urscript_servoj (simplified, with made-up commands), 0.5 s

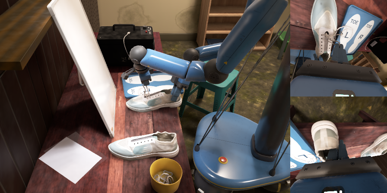R joints -39 -5 95 9 -64 3, 384 72 57, 24 38 -89, -58 79 18, 9. L joints -5 15 83 27 -97 -141, 523 81 129, -3 -44 -90, 53 -77 36, 1. Torso joints 497. Base. Camera 239 1090 825, 22 -77 -60, -96 -28 1
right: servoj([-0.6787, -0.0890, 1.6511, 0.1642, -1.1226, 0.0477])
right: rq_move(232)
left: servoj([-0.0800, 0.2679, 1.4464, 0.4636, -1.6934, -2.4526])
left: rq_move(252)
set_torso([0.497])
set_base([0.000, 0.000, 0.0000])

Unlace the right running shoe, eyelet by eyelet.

right: servoj([-0.6808, -0.0901, 1.6425, 0.1633, -1.1146, 0.0459])
right: rq_move(255)
left: servoj([-0.1320, 0.4026, 1.1329, 0.4753, -1.5247, -2.4802])
left: rq_move(255)
set_base([0.000, 0.000, -0.0001])
